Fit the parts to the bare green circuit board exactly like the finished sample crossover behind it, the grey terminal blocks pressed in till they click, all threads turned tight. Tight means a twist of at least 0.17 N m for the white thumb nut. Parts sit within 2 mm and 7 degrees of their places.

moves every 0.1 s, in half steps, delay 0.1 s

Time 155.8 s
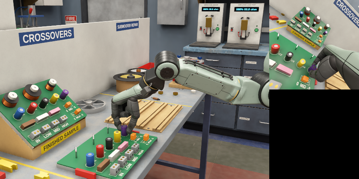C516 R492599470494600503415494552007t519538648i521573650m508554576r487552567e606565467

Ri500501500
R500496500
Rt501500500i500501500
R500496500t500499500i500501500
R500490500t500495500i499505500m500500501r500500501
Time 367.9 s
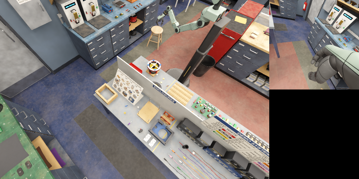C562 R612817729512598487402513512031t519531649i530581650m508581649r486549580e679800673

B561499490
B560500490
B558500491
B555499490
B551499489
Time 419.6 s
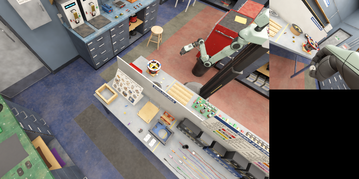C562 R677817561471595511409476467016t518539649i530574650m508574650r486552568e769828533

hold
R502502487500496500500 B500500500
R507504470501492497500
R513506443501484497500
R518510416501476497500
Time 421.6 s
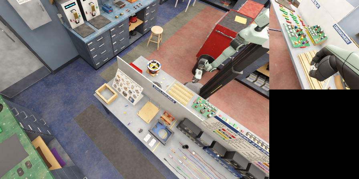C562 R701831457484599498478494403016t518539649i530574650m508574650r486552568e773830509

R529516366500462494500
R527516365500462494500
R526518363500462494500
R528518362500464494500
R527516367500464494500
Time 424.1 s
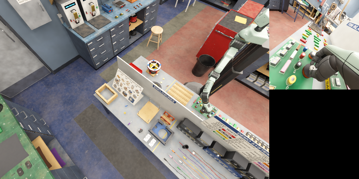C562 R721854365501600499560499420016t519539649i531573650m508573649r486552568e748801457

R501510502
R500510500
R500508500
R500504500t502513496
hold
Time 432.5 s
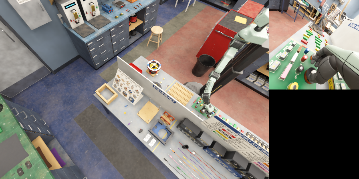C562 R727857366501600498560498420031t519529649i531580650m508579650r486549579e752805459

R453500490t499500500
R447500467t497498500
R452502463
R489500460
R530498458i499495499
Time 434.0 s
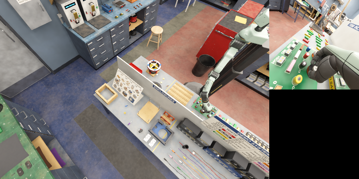C562 R722857368502600498561497421028t522535648i531579650m509584651r486549579e749804459

R492500501m500495498
Rm500495499
R492500501
R479502488m499494498
R466500473i499497500m499493498
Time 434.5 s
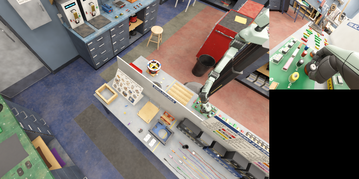C562 R720857367502600498561497420030t520533648i531582650m508583651r486549579e748802458

R489498461m500498499
R530500456i498493499m500502501
R542500482i500498499
R533498516i500501500
R534500527t503503500
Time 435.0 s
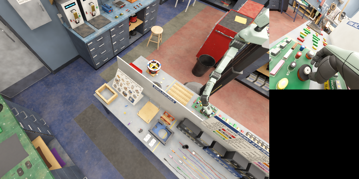C562 R722857359502600499560498420029t517530649i530578650m508579650r486549579e747796452

R539500523t508504500
R525502536t512509500
R496504552t512513499
R468502530t504507500
R451500493t499500500
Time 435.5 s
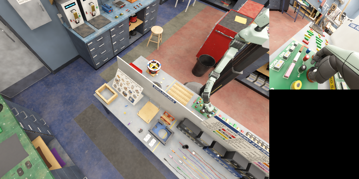C562 R726857369501600498560498420027t522533649i530580650m508579650r486549579e752807461

R448500469t497498500m500498499
R452500463m500494498
R486498458
R530498458t499499500i499495499m500499500
R543498484m500501500
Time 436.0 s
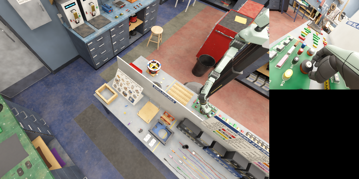C562 R717857362502600499560497420028t520533648i531581650m508579649r486549579e744795453

R533498516i500499500
R533500525
R541502522t508504500i500501500
R523504539t513506500
R500506557t518509501
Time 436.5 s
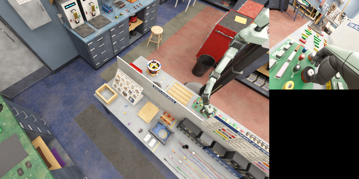C562 R725856363501600497560498420035t506526648i530579650m508580650r486549579e751802457

R473504532t511508499
R453500492t500501500
R448502469t496499500
R450502464m499494499
R489498460
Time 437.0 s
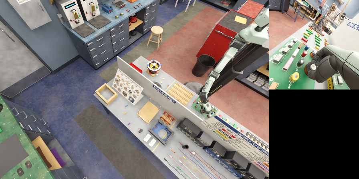C562 R720857366502600498561497421029t522534648i531583650m508582650r486549579e747801457

R530496458t499499500i499495499m500499500
R543498484i500498500
R531500517i500499500
R521502533
R518502534t508503500
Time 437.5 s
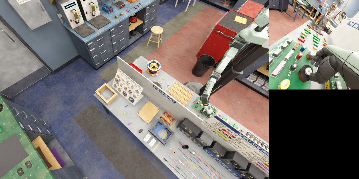C562 R723857361501600498560498420030t512530648i530579650m508579650r486549579e748799454

R504504524t512503501
R486502509t511505500
R481502500500500500500
Rt499500500
R498502501t497499500
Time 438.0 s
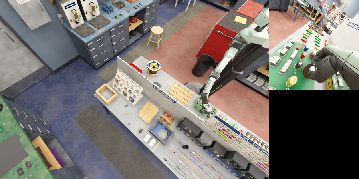C562 R722857365501600498560498420026t523534649i530579650m508579650r486549579e749802457

Rt496500500i500499500m500499500
Rt498504500i500495500m500495500
hold
Rt500504500i500495500m500495500
Rt499499500i500495500m500495500
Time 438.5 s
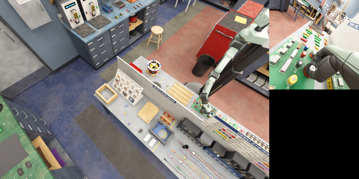C562 R722857365501600498560498420020t520536649i530575650m508575650r486549579e749802457

Ri500499500m500495500
Rt500506499i500497499m500498499
Rt502521494i499491497m499493496r500500497
Rt503532488i498486494m499488493
Rt502525491i498488496m499490495r500500496
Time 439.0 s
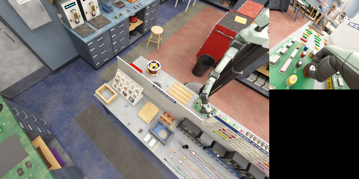C562 R722857365501600498560498420016t520537649i531573650m508572650r486549579e749802457

Rt502525491i498487495m500489495r500500497
Ri497486495m500488495r500500497
Rt502526491r500500497
Rr500501497
Rt503527490i498485495r500501497
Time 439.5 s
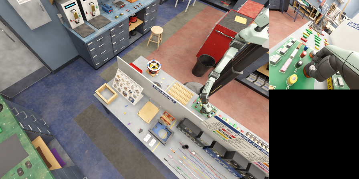C562 R722857365501600498560498420015t520539648i531573650m508572649r487549573e749802457

Rt503528489m499487494r500501497
Rt503529489r500501497
Ri497485495r500501497
Rt503530488i497484494m499486494r500501498
Rr500501499
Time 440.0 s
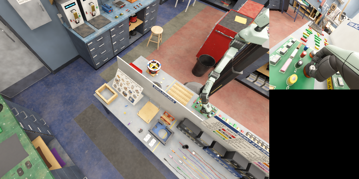C562 R722857365501600498560498420014t520539648i531573650m508572649r486551569e749802457

R502498499t503531488
Rt503532487i497483494
Rt504533487m499486493
Rt504534486m499485493
hold
R501498497500506500500
R501498497500520500500
R502498499500532500500
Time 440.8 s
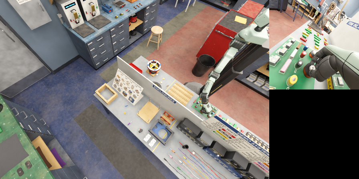C562 R722857365501600498557498418013t520539648i532572650m507571649r486552567e749802457

R502498499500536500500
R504498499498536501500i495483493
R502498499498536501500
R501498497500536500500
R501498497500536500500t509534486
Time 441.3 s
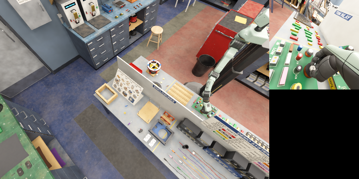C562 R722857365501600498527498404013t516539648i531571650m506571649r486552567e756811464

R501498497498536501500
R501498497498536501500
R501498497500536500500
R501498497501536502500t511534486
R501498497501536502500
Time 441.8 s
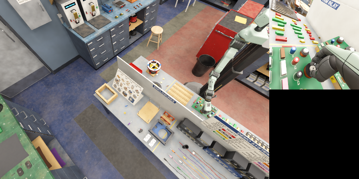C562 R722857365500600498494498400013t516539648i530571649m506571649r486552567e762816469

R499498498498538501500
R501498497498538501500
R501498497500536500500
R499498498500530500500t513534485
hold
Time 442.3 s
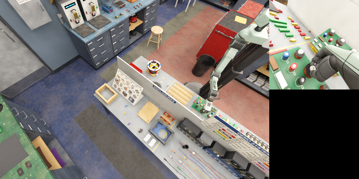C562 R722857365500600498462498407013t515539648i530571649m506571649r486552567e768819471

hold
hold
Rt508520494i498491497m501492497
Rt501502500i500499500m500499500
Rt500499500i500501500m500501500
hold
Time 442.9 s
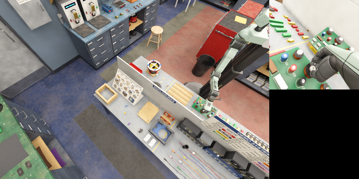C562 R722857365499600498459498409015t515537648i531572650m507572650r486552567e768819471

Rt501500500i500501500
Ri500501500m500501500
Rt501499500i500503500m500503500
Rt501499499
hold
hold
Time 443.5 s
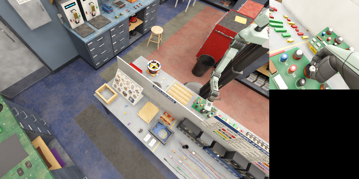C562 R722857365499600498459498409022t515535648i531575650m507575650r486552567e769819471

Rm500499500
Ri500499500
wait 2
R502498499t502496501i500504500m500505500r500498504
R502496499t503497501i500505500m501505500r500499506
R500486500t503497501m501505500r500499506
R499472503r500499507
R499454504t502500500i500501500m501501500r500499506
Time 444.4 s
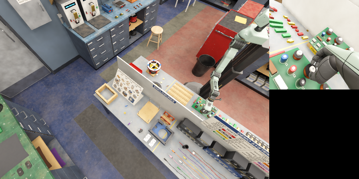C562 R722856365499600498459497409029t518532648i531579650m507580650r486550573e768819471

R497442511500502500500t501500500i500501500r500499505
R492448534500504500500
R487464561502506499500i500501500r500499501
R478476592503510501500
R470480618503514501500
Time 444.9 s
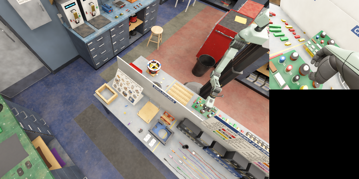C562 R721843372499600497456497410030t519531648i531581650m508580650r487549580e768820473

R468484631503516501500
R469484635503516501500
R467484635502516499500
R466484633502516499500
R466486633503516501500
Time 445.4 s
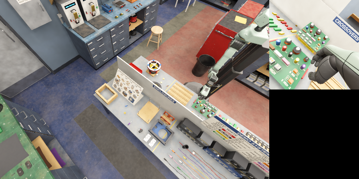C562 R712838407497600497444496417030t519531648i531581650m508581650r487548580e772827492

R467484635503516501500
R467484635504516501500
R467484635504516501500
R468484633503516501500
R469484628503516501500
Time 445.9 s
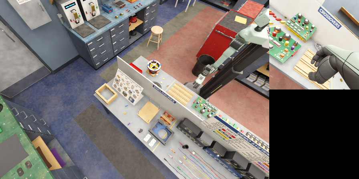C562 R703833443496600498432496427030t519531648i531581650m508581650r487548580e778831507

R470484626504516501500
R470486624504516501500
R469486622503514501500
R469486622503514501500
R470484624503516501500
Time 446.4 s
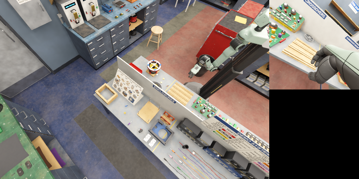C562 R694828477494600499423495437030t519531648i531581650m508581650r487548580e779831514

R470484624503516501500
R470484624503516501500
R467484629504516499500
R466484633502516499500
R467482635503516501500
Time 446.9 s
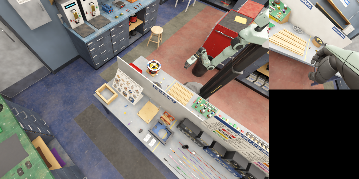C562 R686823511493600500414494449030t519531648i531581650m508581650r487548580e771830520

R467482635503516501500
R467482635503516501500
R469484628503516501500
R473486610503514501500
R478488587503512501500
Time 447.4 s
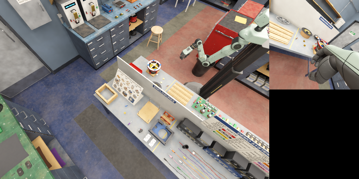C562 R677819547492600501408493462030t519531648i531581650m508581650r487548580e759825534

R484492560503508501500
R492496532503504501500
R496498512
R499500503
hold
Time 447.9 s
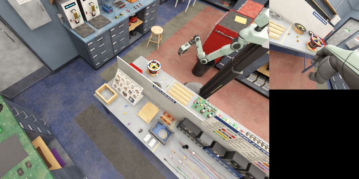C562 R674817561492600502406493467030t519531648i531581650m508581650r487548580e755822541

hold
B501500499
B505500496
B511500491
B517500486
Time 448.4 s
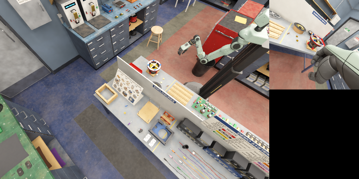C562 R673817563491600503406493468030t519531648i531581650m508581650r487548580e755822541

B523500481
B530499476
R499500503 B535499471
B540499468
B545499464
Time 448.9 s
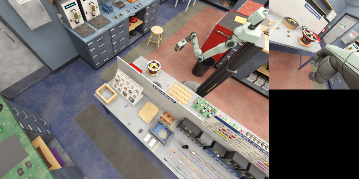C562 R664817581492600504403493477030t519531648i531581650m508581650r487548580e745822551

B550498460
R499502503 B554498457
B556498455
R501500502 B559497452
B561497450
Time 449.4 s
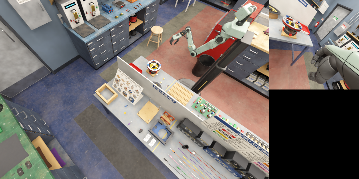C562 R651817617493600505401493493030t519531648i531581650m508581650r487548580e727822573

R501500502500502500500 B563497451
B564497450
B564497449
B563497450
B562497450
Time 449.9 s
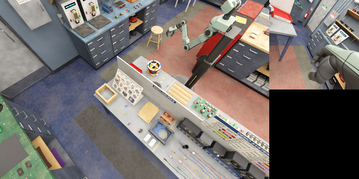C562 R644817662494600506401493513030t519531648i531581650m508581650r487548580e710822603

B561497452
B558497454
B555497457
B552498460
B547498464
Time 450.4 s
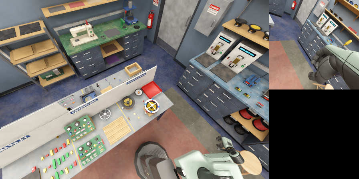C558 R726797273508600503551493586030t519531648i531581650m508581650r487548580e647803235

B543498465
B538498470
R497498499 B532499476
B527499480
B521499484
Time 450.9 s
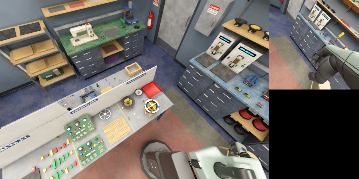C558 R750798263508600502560493580030t519531648i531581650m508581650r487548580e670803234

R497498502500498500500 B514499489
B508499494
hold
hold
hold
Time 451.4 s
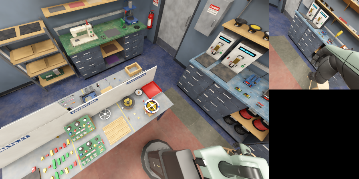C558 R758797260508600502562493578030t519531648i531581650m508581650r487548580e678803233

hold
hold
hold
hold
hold
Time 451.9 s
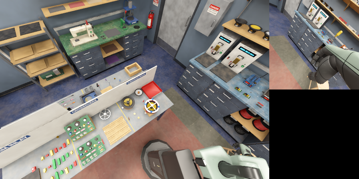C558 R758797259508600502562493578030t519531648i531581650m508581650r487548580e677803233

B500500500
B502500502
B505500504
B508500507
B510500510
B513500513
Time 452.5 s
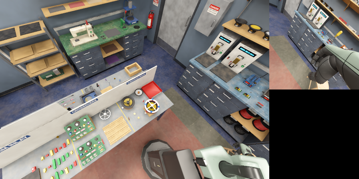C558 R759797260508600502562493578030t519531648i531581650m508581650r487548580e679803234

B516500516
B519500518
B521501520
B524501523
R501500502 B526501524
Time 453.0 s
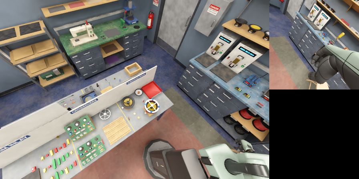C558 R766797269508600502558493581030t519531648i531581650m508581650r487548580e688803239

B529501526
B531501529
B534502531
B536502532
B539502532
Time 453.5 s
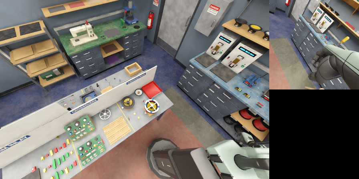C558 R778797287508600503550493586030t519531648i531581650m508581650r487548580e703803250

B541502533
B543502535
B545502535
R499500503 B547502536
B549503538
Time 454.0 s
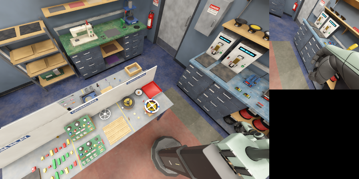C558 R792797314508600504538493592030t519531648i531581650m508581650r487548580e722803267

B551503540
B553503539
B555503540
B556503542
B557503543
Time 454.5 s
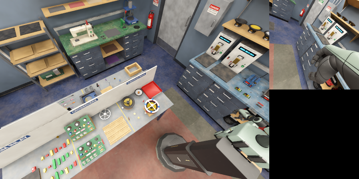C558 R803797345507600505525493597030t519531648i531581650m508581650r487548580e743803291

B559503544
B560503546
B561503547
B563503548
B564504549
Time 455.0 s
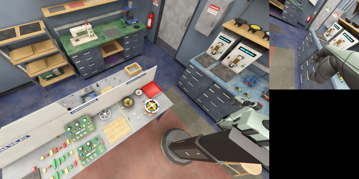C558 R811797390506600506505493600030t519531648i531581650m508581650r487548580e761803322

B564504550
B565504549
B566504549
B567504551
B567504550
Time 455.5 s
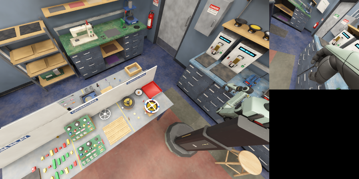C558 R810797436504600507485493599030t519531648i531581650m508581650r487548580e775803360

B567504550
B567504550
R497500499 B568503550
B568503550
B568503552
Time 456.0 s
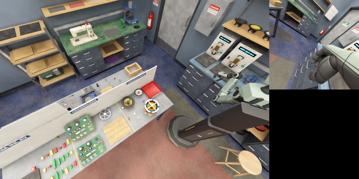C558 R799797483503600508466493594030t519531648i531581650m508581650r487548580e780803401

B567503551
B567503550
B567503551
B566503551
B565503550
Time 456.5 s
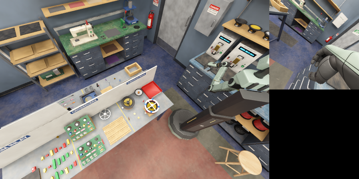C558 R780797527501600509447493585030t519531648i531581650m508581650r487548580e778803443

B565503550
B565503550
B563503549
B562503547
B561503546
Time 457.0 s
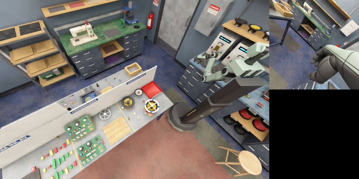C558 R752797564499600508431493572030t519531648i531581650m508581650r487548580e767803481

B560503545
B559503544
B557503543
B555502541
B553502539
